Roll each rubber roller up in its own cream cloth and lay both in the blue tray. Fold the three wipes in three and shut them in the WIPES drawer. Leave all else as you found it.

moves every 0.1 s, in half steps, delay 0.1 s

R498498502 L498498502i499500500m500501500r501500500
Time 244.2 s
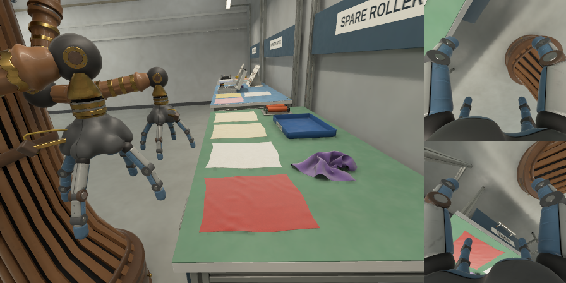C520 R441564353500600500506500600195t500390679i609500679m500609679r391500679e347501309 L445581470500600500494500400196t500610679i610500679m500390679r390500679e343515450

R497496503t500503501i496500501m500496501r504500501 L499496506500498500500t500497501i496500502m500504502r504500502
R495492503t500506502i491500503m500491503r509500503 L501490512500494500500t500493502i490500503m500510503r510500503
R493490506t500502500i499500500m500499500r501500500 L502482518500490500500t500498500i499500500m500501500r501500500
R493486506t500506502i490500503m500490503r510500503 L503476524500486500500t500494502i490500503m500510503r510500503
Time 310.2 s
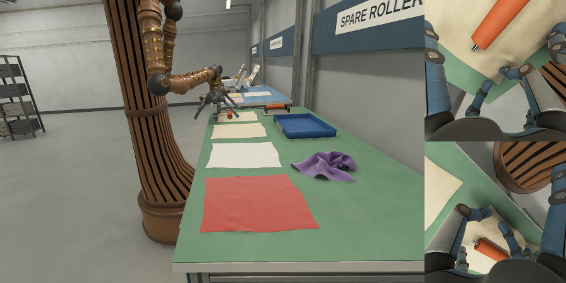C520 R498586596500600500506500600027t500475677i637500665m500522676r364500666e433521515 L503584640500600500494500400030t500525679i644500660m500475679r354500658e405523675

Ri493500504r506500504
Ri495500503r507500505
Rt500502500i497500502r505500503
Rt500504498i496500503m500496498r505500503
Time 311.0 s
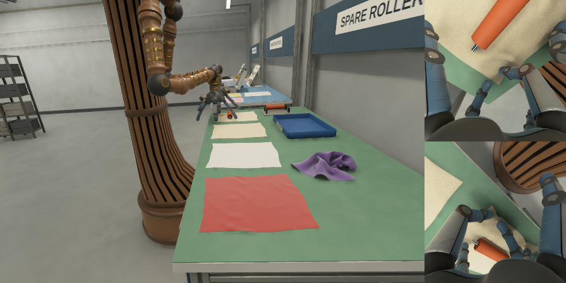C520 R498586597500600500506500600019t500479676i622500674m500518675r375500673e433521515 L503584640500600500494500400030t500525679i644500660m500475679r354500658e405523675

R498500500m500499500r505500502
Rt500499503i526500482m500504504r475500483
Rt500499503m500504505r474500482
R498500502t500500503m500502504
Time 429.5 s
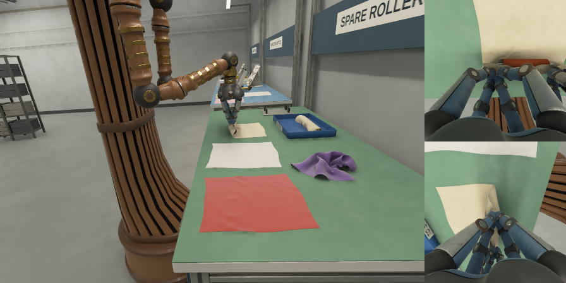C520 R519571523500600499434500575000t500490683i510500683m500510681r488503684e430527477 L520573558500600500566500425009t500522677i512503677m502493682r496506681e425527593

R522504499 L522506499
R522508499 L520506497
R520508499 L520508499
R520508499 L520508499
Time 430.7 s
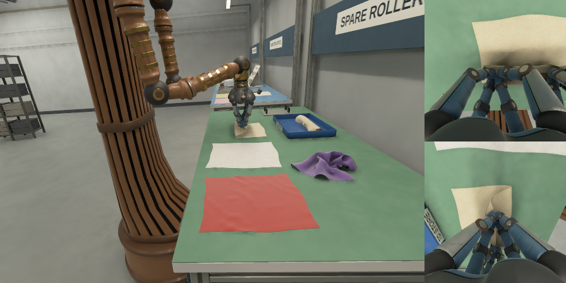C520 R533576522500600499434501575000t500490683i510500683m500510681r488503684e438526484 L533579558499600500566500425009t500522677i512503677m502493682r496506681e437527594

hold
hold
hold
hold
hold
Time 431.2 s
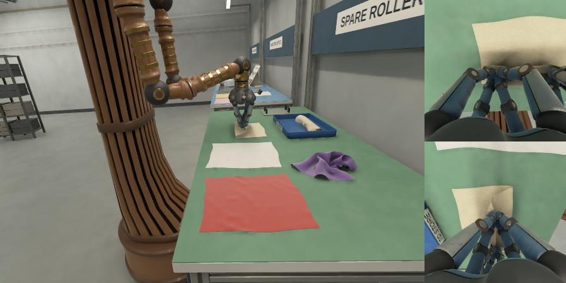C520 R533577522500600499434501575000t500491683i510500683m500510681r488503684e438526484 L533579558500600500566500425009t500522677i512503677m502493682r496506681e437527594

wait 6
R500500500502500500500 L500498500r524496486
R502500498t500519489i476500486m500478487r526497485 L504498500t500492496i487497492m498520488r518496489
R504498496t500508494i489500492m500490493r513497491 L504496500t500497499i499497497m498499498r496496499
R506498496t500502497i495500495m500495497r507497494 L504496502t500497502i505497501m498490498r488496499
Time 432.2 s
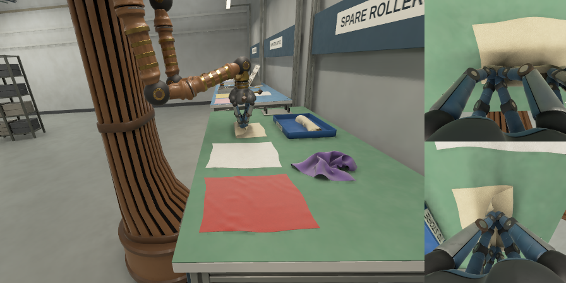C520 R533577522500600500434500575000t500491683i510500683m500510681r488503684e438526484 L534579558500600500566500425009t500522677i512503678m502493682r496506681e438527594

R506498496t500496497i503500496m500502497r499497495 L506496504t500503502i513498502m498483499r482496497
R506498496t500503495i496500496m500497498r506496495 L508496506t500499502i509500503m499491497r478495500
R508498496t500498495i501500497m500502499r502497495 L508496504t500505500i510500501m500489498r484497499
R510496493t500501496i499500498m500500499r504497495 L508496504t500499500i501500500m500497498r495499500
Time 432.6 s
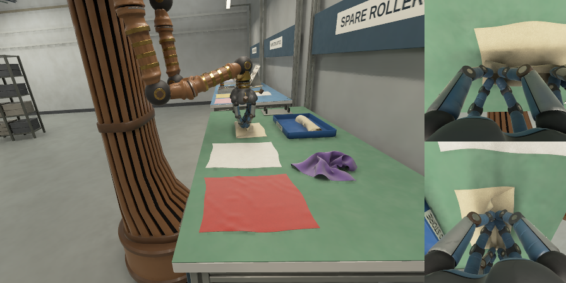C520 R535577521500600500434500575004t500487681i513500681m500511680r486502681e439526485 L535578558500600500566500425020t500522679i519500678m500483681r486502678e439527594

R512496493t500495496i504501498m500506499r497497495 L510496503t500506500i505500500m500493500r496500500
R510496493t500489497i510501499m500511499r491498496 L512496503t500508500i508500500m500491500r493501500
Rt500482497i515501500m500516500r483498497 L506496502
R500498500t500482500i516500500m500517500r481500500 Li505500500r495500500
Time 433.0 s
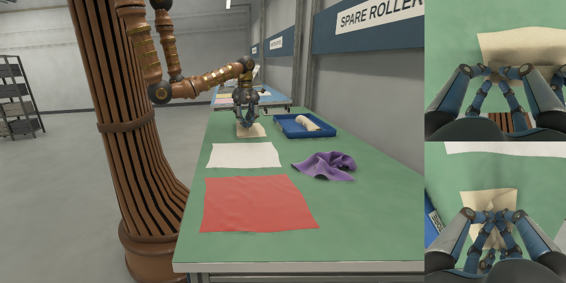C520 R538576520500600500434500575013t500482676i515500678m500515678r484499676e441526486 L538578559500600500566500425034t500527679i527500679m500474679r473500679e442527594

Rt500491503m500512501r488501504
Rt500498504
Rt500494502i504500500m500503500r494501502 L498498500t500502500i502500500m500498500r498500500
R500494498t500500501i503500501m500503500r499501501 L502492502
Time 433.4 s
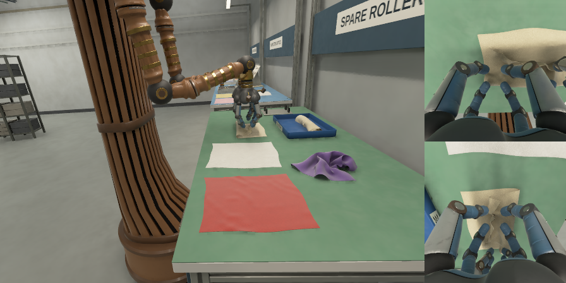C520 R538576520500600500434500575045t500467678i530500678m500531679r467499678e441526486 L538577559500600500566500425043t500531679i531500679m500469679r468500679e442527594

R504488498t500499500i504500500m500504500r498501500 L508484506
R506482498t500499500i505500500m500505500r498500500 L513476511500498498500t500503500i503500500m500496500r497500500
R506478498t500498500m500503500r498500500 L517472515t500502500i502500500m500498500r498500500
R504478500t500495500i506500500m500506500r495500500 L521472519t500504500i505500500m500495500r496500500
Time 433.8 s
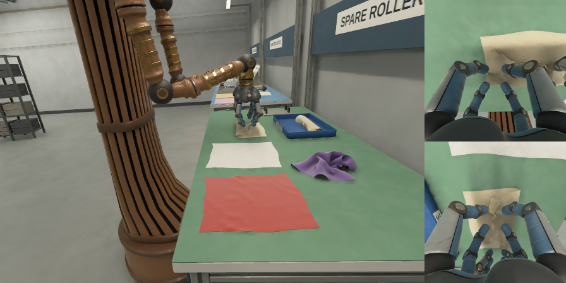C520 R539574520500600500434500575051t500465678i534500678m500535679r465500678e442526487 L540574561500600500567500425047t500534679i533500679m500467679r466500679e444526594

R502484500t500498500i503500500m500503500r497500500 L521474523t500502500i502500500m500498500r498500500
R498490502t500495500i506500500m500506500r494500500 L521476527t500504500i504500500m500496500r496500500
R494494504500500502500t500498500i502500500m500502500r498500500 L524478529502500500500t500502500i502500500m500498500r498500500
R488496507t500494500i506500500m500506500r495500500 L522480531t500503500i504500500m500496500r496500500
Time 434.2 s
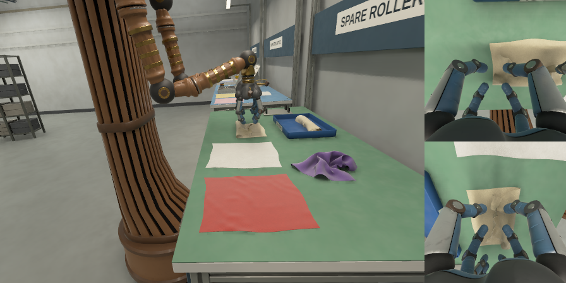C520 R540571520500600500434500575059t500460678i540500678m500540679r460500678e443525488 L545569566501600500567499426055t500537679i537500679m500463679r463500679e448526595

R486496509t500498500i502500500m500502500r498500500 L520482533i502500500m500498500r498500500
R483496513t500495500i506500500m500506500r494500500 L522482535t500503500i503500500m500497500r497500500
R479496517t500498500i502500500m500502500r497500500 L520484537t500502500
R475498519t500494500i506500500m500506500r494500500 L520486541t500503500i503500500m500497500r497500500
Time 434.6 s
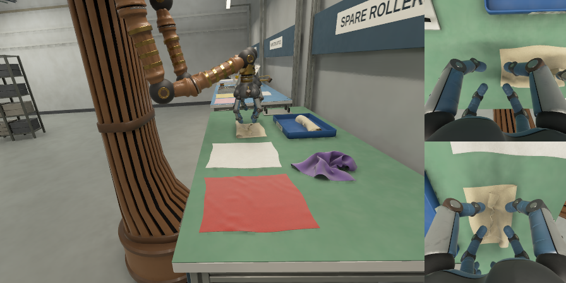C520 R537570522500600500434500575069t500456679i544500678m500544679r456500678e442525487 L551565573501600500567500426061t500540679i540500679m500460679r460500679e453525597

R473498521t500498500i502500500m500502500r498500500 L522486543i502500500m500498500
R471498522t500495500i505500500m500505500r495500500 L520490543t500502500i502500500m500497500r497500500
R469498520t500498500i502500500m500502500r498500500 L518492541i502500500
R471498518t500496500i504500500m500504500r496500500 L514494533t500502500
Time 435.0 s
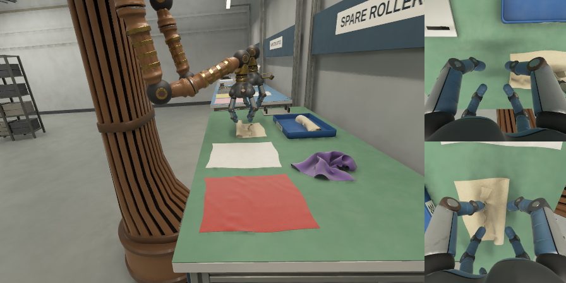C520 R532570527500600500434500575078t500451679i549500679m500549679r451500679e440526486 L555563582500600500567500425067t500543679i543500679m500457679r457500679e457524599

R477498515 L509496526t500501500
R486500509 L505498516
hold
hold
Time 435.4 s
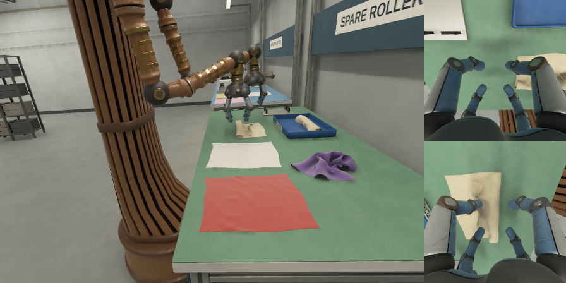C520 R527570530500600500434500575085t500447679i552500679m500552679r448500679e437526484 L558562588500600500567500426070t500545679i544500679m500456679r456500679e459524600

hold
hold
hold
R498498496 L498498498
hold
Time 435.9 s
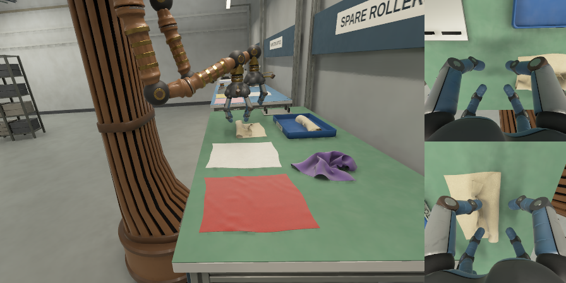C520 R527570530500600500434499575085t500447679i552500679m500552679r448500679e438526484 L558562588501600500567500426070t500545679i544500679m500455679r456500679e459524600

L498498498
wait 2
R490500507 L506498500
R485502515 L516498503
R481504519 L524496507
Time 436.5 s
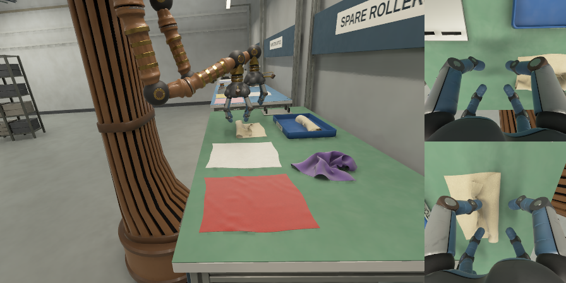C520 R527570530499600500434499575085t500447679i552500679m500552679r448500679e437526484 L559562588501600500567500426070t500545679i544500679m500455679r456500679e460524600

R481506519 L528496509
R481508519500500498500 L530496506
R483512517 L530496506
R487514513 L530494506498502500500
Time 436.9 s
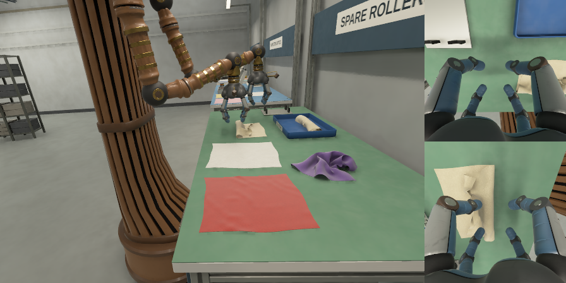C520 R523571534500600500434500575085t500447679i552500679m500552679r448500679e436527483 L565562590500600500567500426070t500545679i544500679m500455679r456500679e466522601

R490516509 L530496506
R492516506 L526496507
R494516504 L520496505
hold
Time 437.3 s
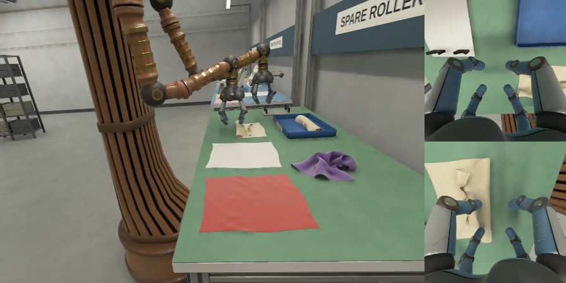C520 R521574537500600500434500575085t500447679i552500679m500552679r448500679e434527483 L571561592500600500566500425070t500545679i544500679m500455679r456500679e472519602

L500496500
R498498498
hold
hold
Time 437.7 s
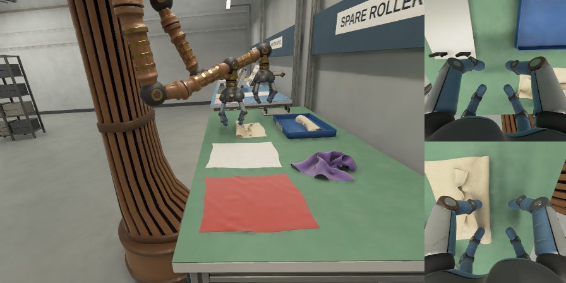C520 R521576537500600500434500575085t500447679i552500679m500552679r448500679e434527482 L573561592500600500566500425070t500545679i544500679m500455679r456500679e473519602

R500502500
R500504500
R500506498
R498506498
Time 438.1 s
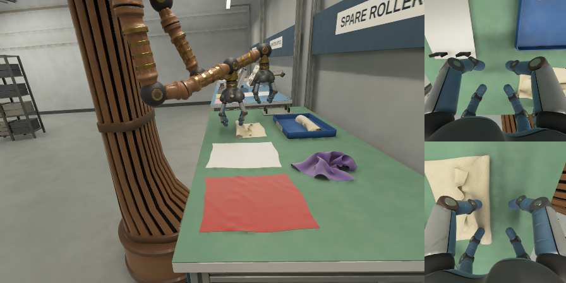C520 R521577537500600500434500575085t500447679i552500679m500552679r448500679e434527483 L573561592500600500566500425070t500545679i544500679m500455679r456500679e473519602

R490502499
R482500499
R478500499
R478502499r500500501
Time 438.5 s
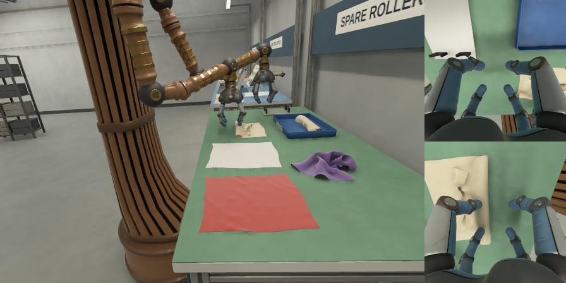C520 R519577537501600500434500575085t500447679i552500679m500552679r447500678e433527481 L573561592500600500566500425070t500545679i544500679m500455679r456500679e473519602

R478502501
R478502501
R478504499
R480504499t500500501r499499501
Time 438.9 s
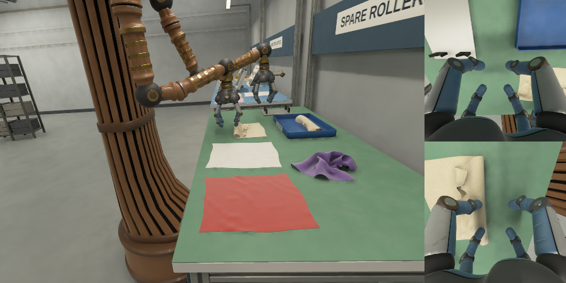C520 R515578538501600500434500575085t500448678i552500679m500552679r448500679e430527479 L573561592500600500566500425070t500545679i544500679m500455679r456500679e473519602

R480506499
R482506501t500499501
R488506501
hold
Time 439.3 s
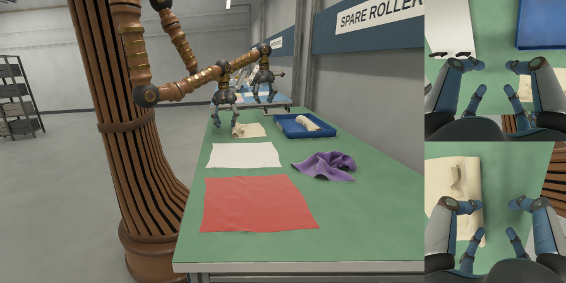C520 R511578538501600500434501575084t500448679i552500679m500552679r448500679e428527477 L573561592500600500566500425070t500545679i544500679m500455679r456500679e473519602

Rr498499499
hold
R500502498t500498500
R506500498
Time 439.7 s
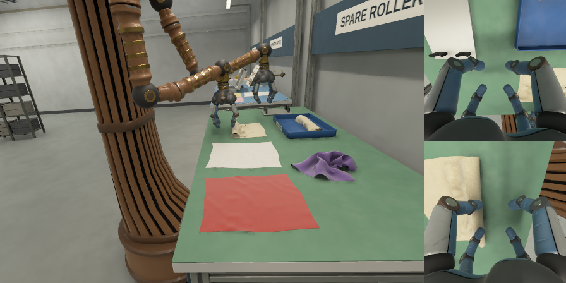C520 R511578538501600500434501575084t500448679i552500679m500552679r447500679e428527476 L573561592500600500566500425070t500545679i544500679m500455679r456500679e473519602

R512498497
R516496497t500497501
R518498497r499499501
R518498497t500497501
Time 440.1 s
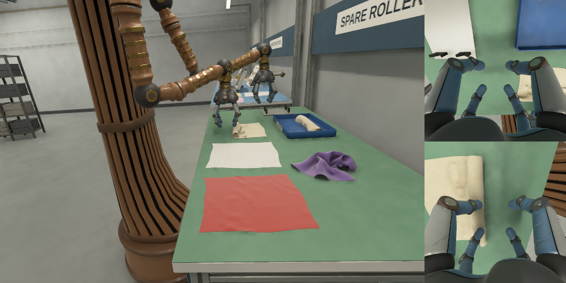C520 R514578538501600500434500575085t500448679i552500679m500552679r447500678e429527478 L573561592500600500566500425070t500545679i544500679m500455679r456500679e473519602

R518498497
R518500497r500500501
R518500497
R518502497r500501500
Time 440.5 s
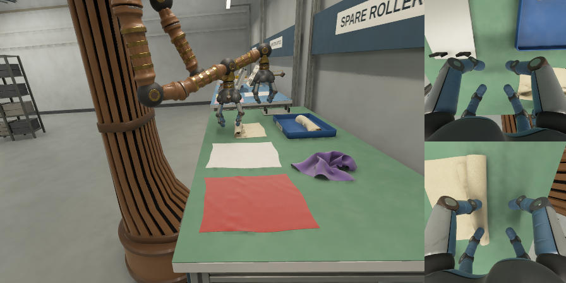C520 R518577538501600500434500575086t500447679i552500679m500552679r447499679e432527480 L573561592500600500566500425070t500545679i544500679m500455679r456500679e473519602

R518502497r500501500
R518502497
R518504497
R516504497t500499500
